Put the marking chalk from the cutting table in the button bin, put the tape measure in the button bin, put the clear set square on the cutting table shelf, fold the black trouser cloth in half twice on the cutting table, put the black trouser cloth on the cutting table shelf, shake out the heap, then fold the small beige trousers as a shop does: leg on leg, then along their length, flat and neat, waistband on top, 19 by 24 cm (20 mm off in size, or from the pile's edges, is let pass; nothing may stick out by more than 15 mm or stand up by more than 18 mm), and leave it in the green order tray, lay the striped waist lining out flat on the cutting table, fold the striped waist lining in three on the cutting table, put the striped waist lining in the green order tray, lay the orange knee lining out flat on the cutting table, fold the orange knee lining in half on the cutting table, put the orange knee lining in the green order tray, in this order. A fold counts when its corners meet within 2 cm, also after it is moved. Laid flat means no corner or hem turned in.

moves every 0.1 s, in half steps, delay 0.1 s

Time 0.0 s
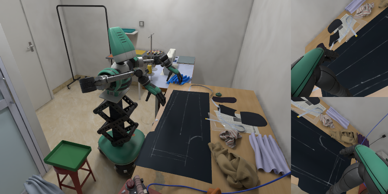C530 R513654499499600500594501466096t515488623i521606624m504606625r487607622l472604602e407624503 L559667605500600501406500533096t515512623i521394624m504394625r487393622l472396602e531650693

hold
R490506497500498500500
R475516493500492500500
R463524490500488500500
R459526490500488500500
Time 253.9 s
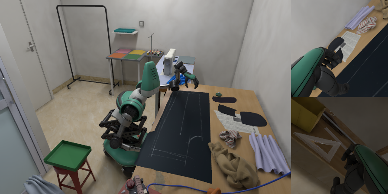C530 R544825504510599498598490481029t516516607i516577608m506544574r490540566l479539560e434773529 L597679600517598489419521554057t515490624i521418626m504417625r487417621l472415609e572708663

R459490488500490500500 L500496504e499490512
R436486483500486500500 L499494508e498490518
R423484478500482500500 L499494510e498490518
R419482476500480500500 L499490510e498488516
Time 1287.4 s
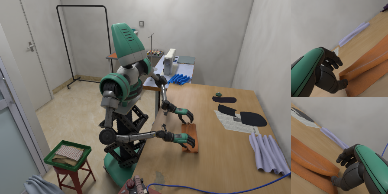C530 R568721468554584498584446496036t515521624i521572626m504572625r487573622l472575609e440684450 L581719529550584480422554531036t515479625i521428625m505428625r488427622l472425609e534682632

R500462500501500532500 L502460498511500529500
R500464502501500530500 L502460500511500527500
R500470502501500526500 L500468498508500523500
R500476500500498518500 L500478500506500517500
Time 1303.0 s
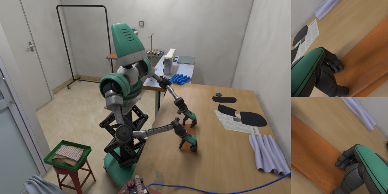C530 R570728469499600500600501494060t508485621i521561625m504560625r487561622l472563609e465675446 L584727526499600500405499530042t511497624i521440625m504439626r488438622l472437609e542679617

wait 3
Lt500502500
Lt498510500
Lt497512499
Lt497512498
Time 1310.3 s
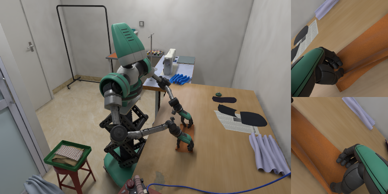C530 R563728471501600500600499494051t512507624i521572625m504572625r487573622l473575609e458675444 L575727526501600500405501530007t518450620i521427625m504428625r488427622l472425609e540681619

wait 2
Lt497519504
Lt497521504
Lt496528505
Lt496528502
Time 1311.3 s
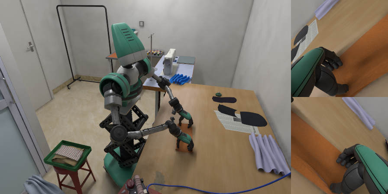C530 R562728471500600500600500494053t512505624i521572625m504572625r487573622l473575609e458675444 L575727526501600500405501530050t512492625i521427625m504428625r488427622l472425609e540681619

hold
hold
R500502500500500502500 L500502500500500502500
R500502500500500504500 L500502500500500504500
hold
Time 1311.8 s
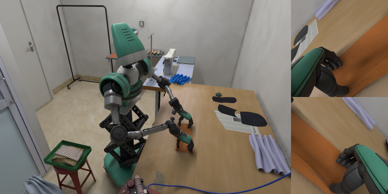C530 R562728471500600500600500494053t511505624i521572625m504572625r487573622l473575609e458675444 L575727526501600500405500530052t511495624i521427625m504428625r488427622l472425609e540681619

hold
R500502500t500502500
Rt498493501
Rt497486499
Rt497483497
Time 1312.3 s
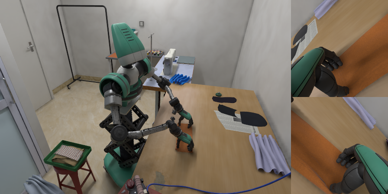C530 R562728471499600500600501494056t510501625i521572625m504572625r487573622l473575609e458675444 L575727526500600500405500530053t511496624i521427625m504428625r488427622l472425609e540681619

Rt497481493
Rt498487495
hold
hold
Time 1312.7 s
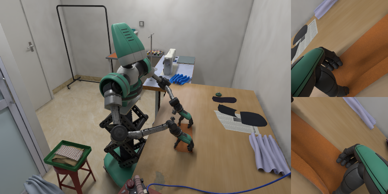C530 R562728471499600500600501494077t507481619i521572625m504572625r487573622l473575609e458675444 L575727526500600500405500530053t511496624i521427625m504428625r488427622l472425609e540681619

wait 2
R500492500t508519505i500495500m500495500r500494500l500495500
R500480500t508524505i500490500m500489500r500489500l500490500
R500472500t507523504i500489500r500492500l500489500
R496474500t503516501i500495500m500495500r500494500l500495500
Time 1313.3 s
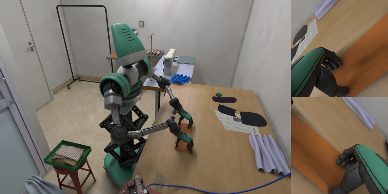C530 R562726471499600500600501494059t512494623i521568625m504568625r487568622l472570610e458674444 L575727526500600500405500530053t511496624i521427625m504428625r488427622l472425609e540681619

R488480503500498500500t501513500i500497500m500497500l500497500
R480486504t500514500
R476490505500496500500t500515500
R476490505500496498500t500514500
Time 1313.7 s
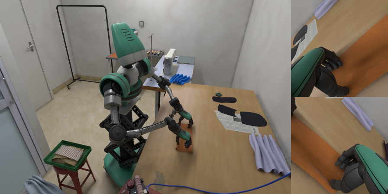C530 R559722472499600500600501495031t515515624i521561625m504561625r487562622l472563610e457673442 L575727526500600500405500530053t511496624i521427625m504428625r488427622l472425609e540681619

R476488505t500514500
R478490504500498498500t500506499i500497499m500499499
R486494501t502517495i499490497m500495498
Rt500503500i500501500m500501500
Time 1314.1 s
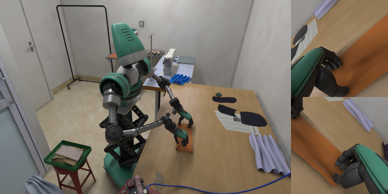C530 R555720473500600500600500497017t515529624i521561625m504560625r487562622l472563610e452671440 L575727526500600500405500530053t511496624i521427625m504428625r488427622l472425609e540681619

Ri500503501m500502501
Rm500503501
Rt501508498i500495499m500497500
Rt500500501i500501500m500500501
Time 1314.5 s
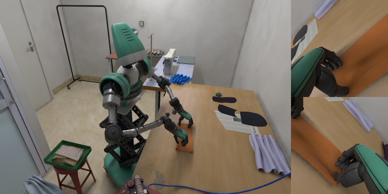C530 R555720472500600500600499497013t515532624i521560625m504561625r487562622l472563610e451670440 L575727526500600500405500530053t511496624i521427625m504428625r488427622l472425609e540681619

hold
Rm500502500
hold
hold
hold
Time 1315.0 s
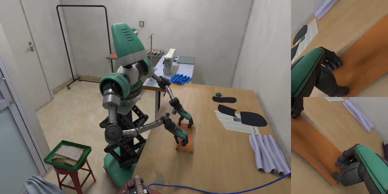C530 R555720472500600500600500497014t515532625i521561625m504561625r487562622l472563610e451670440 L575727526500600500405500530053t511496624i521427625m504428625r488427622l472425609e540681619

Rt501509499i500508500m500509500r500508500l501510500
hold
Ri500509500m500509500r500509500l500510500
Ri500506500m500505500r500506500
Rm500503500
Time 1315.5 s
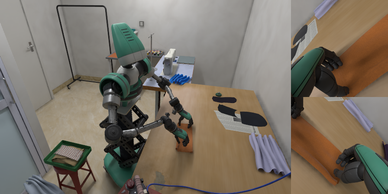C530 R555720472500600500600500497014t516541624i521570625m504570625r487571622l473574610e451670440 L575727526500600500405500530053t511496624i521427625m504428625r488427622l472425609e540681619

hold
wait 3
R504504500
R506512497500502502500
R510520497
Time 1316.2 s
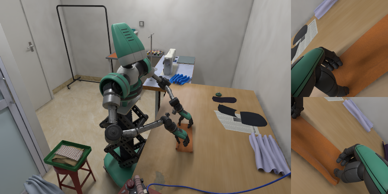C530 R555720472500600500600500497016t516541624i521573625m504572625r487573622l472575610e452671440 L575727526500600500405500530053t511496624i521427625m504428625r488427622l472425609e540681619

R512524495500504502500
R512526495500504502500
R510526497500504502500
R504522498
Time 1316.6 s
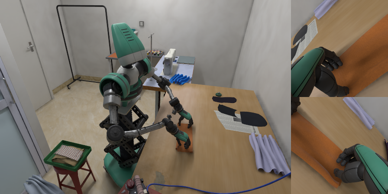C530 R557725471499600500600501494016t516541624i521573625m504572625r487573622l472575610e454673442 L575727526500600501405500530053t511496624i521427625m504428625r488427622l472425609e540681619

R498516500
R498508500
hold
hold
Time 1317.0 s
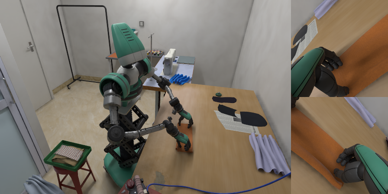C530 R557728471499600500600501494016t516541624i521573625m504572625r487573622l472575610e454674443 L575727526500600500405500530053t511496624i521427625m504428625r488427622l472425609e540681619

Rt498484500
Rt498481501
Rt497475502
Rt496471500
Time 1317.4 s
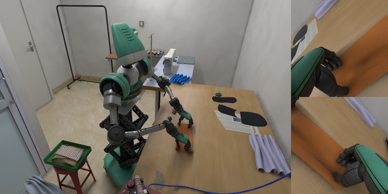C530 R557728471499600500600501494028t515529624i521572625m504572625r487573622l472575610e454674443 L575727526500600500405500530053t511496624i521427625m504428625r488427622l472425609e540681619

hold
hold
hold
hold
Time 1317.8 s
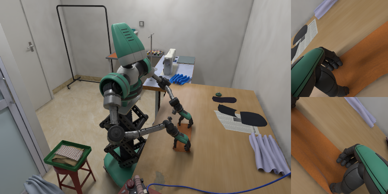C530 R557728471498600500600502494053t511504624i521573625m504572625r487573622l472575610e454674443 L575727526500600500405500530053t511496624i521427625m504428625r488427622l472425609e540681619

hold
R498502500500500498500
R498502500499500494500
hold
hold
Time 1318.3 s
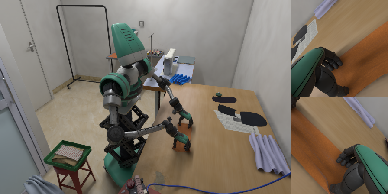C530 R557728471501600500600499494054t511503624i521573625m504572625r487573622l472575610e453674443 L575727526500600500405500530053t511496624i521427625m504428625r488427622l472425609e540681619

hold
Rt498493500
Rt498493501
hold
Rt498493499
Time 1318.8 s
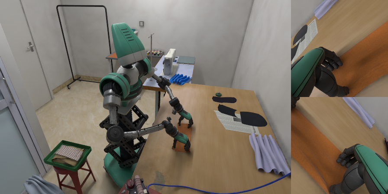C530 R557728471501600500600499494058t510499624i521573625m504572625r487573622l472575610e453674442 L575727526500600500405500530053t511496624i521427625m504428625r488427622l472425609e540681619

hold
Rt499495499
hold
hold
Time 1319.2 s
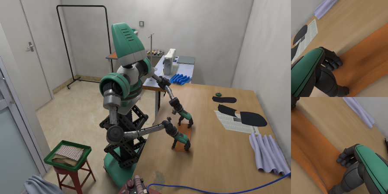C530 R557728471501600500600499494064t508494624i521573625m504572625r487573622l472575610e453674443 L575727526500600500405500530053t511496624i521427625m504428625r488427622l472425609e540681619

hold
L500484500500500500500t504496500i500503500m500502500r500503500l500502500
L500466502500504498500t504491500
L507452513497510494500t503486500
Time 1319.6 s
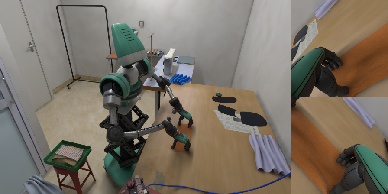C530 R557728471501600500600499494065t508492624i521573625m504572625r487573622l472575610e453674443 L575725526500600500405500530051t513494624i521429625m504428625r488428622l472426609e541681619

L515454529497518492500t501486500m500501500e511470549
Re502494496 L523462544495526492500t501493500i500503500m500502500r500502500l500503500
L530472553495530494500t502482497i500510498m500506499r500504500l500505500
L532478557495532494500t500497500i500499500m501500500r500499500l500500501
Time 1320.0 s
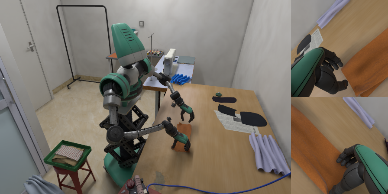C530 R557728471501600500600499494065t508492624i521573625m504572625r487573622l472575610e453674442 L579716533505600498411506544034t515481624i521432625m504431625r488431622l472428609e542675628

L530480557497532494500t500492499i500501500m500501500r500498500l500498500
L528480557497532494500t499504501i500494501m500497500
L528484553496532496500
L525488548496532496500m500498500
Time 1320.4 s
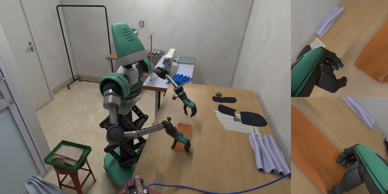C530 R557728471501600500600499494065t508492624i521573625m504572625r487573622l472575610e453673442 L586712545508599494424510564027t515474624i521432625m504431625r488430622l472428609e540665644

L521490544496532496500
L519492542494532497500
L519494542494532497500
L521494542496532496500
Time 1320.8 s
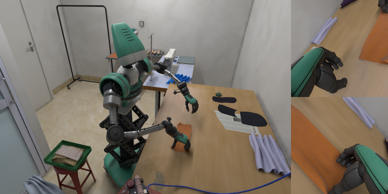C530 R557728471501600500600499494065t508492624i521573625m504572625r487573622l472575610e453673442 L589710553509599489439514578031t515476624i521430625m504430625r488430622l472428609e536656654

L521494542496532498500
L519494542496532498500
L518492538496530496500
L516494533496526496500
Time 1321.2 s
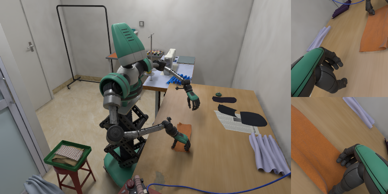C530 R557728471501600500600499494065t508492624i521573625m504572625r487573622l472575610e453673442 L594708563507598483462519591031t515476624i521430625m504430625r488430622l472428609e534651658

L510496523496520498500
L503498512
hold
hold
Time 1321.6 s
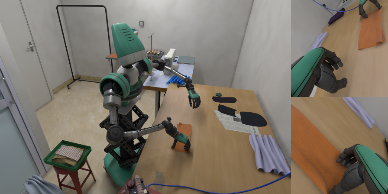C530 R557728471501600500600499494065t508492624i521573625m504572625r487573622l472575610e453673442 L596707567506598480473521594031t515476624i521430625m504430625r488430622l472428609e533650659

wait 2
R498498502500500496500
R496494504501500492500
R496492504501500490500
R496490504499500488500
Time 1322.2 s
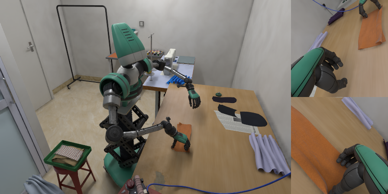C530 R557728472505600500600495494065t508492624i521573625m504572625r487573622l472575610e452673442 L596707566506598480473521594031t515476624i521430625m504430625r488430622l472428609e533650659

hold
hold
hold
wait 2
R500498504
